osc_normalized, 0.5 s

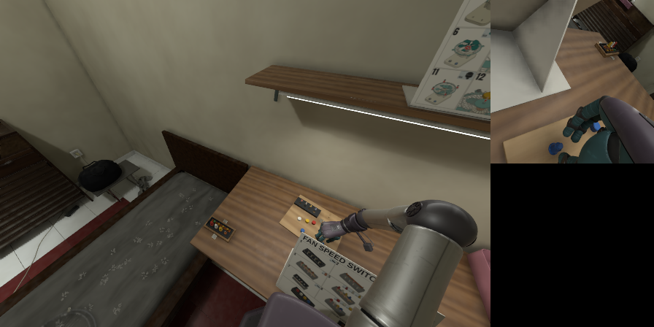R 499 32 56, 0 0 -100, -49 87 -1, 20, tips 15 29 124, 23 64 126, 7 64 125, -10 40 66, -21 39 60. Base. Camera 14 197 895, 62 38 -69, 52 -85 0

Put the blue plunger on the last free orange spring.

[-0.016, -0.002, -0.147, 0.000, 0.000, 0.000, 0.60, 0.000, 0.000, 0.000, 0.000, 0.000, 0.000, 0.000, 0.000, 0.000, 0.000, 0.000, 0.000, 0.000, 0.000, 0.000, 0.000, 0.000, 0.000]
